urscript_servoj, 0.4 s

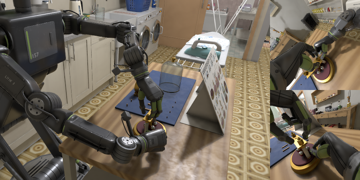R joints 58 5 -32 22 107 -62 -37, 635 -10 42, -26 80 -54, 88 43 21, 0, tips 19 39 124, 16 57 126, 6 44 75, -10 40 66, -21 39 59. L joints 87 16 -91 78 60 -61 49, 599 -14 126, 1 1 -100, -93 36 -1, 24, tips 15 -27 124, 23 -66 125, 6 -66 125, -10 -40 66, -21 -39 59. Torso joints 440. Base. Camera 814 -677 596, -34 81 -47, 91 41 6
servoj([1.0201, 0.0939, -0.5599, 0.3846, 1.8655, -1.0744, -0.6374]) # right
rq_move(255) # right
set_thumb([0.019, 0.039, 0.124]) # right
set_index([0.016, 0.057, 0.126]) # right
set_middle([0.006, 0.044, 0.075]) # right
set_ring([-0.010, 0.040, 0.066]) # right
set_little([-0.021, 0.039, 0.059]) # right
servoj([1.5197, 0.2765, -1.5807, 1.3624, 1.0453, -1.0724, 0.8515]) # left
rq_move(192) # left
set_thumb([0.015, -0.027, 0.124]) # left
set_index([0.023, -0.066, 0.125]) # left
set_middle([0.006, -0.066, 0.125]) # left
set_ring([-0.010, -0.040, 0.066]) # left
set_little([-0.021, -0.039, 0.059]) # left
set_torso([0.440])
set_base([0.000, 0.000, 0.0000])

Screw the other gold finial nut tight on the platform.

servoj([1.0173, 0.0837, -0.5593, 0.3538, 1.8604, -1.0696, -0.6652]) # right
rq_move(237) # right
set_thumb([-0.003, 0.028, 0.123]) # right
set_ring([-0.010, 0.041, 0.066]) # right
servoj([1.5024, 0.2743, -1.5857, 1.3553, 1.0315, -1.0585, 0.8542]) # left
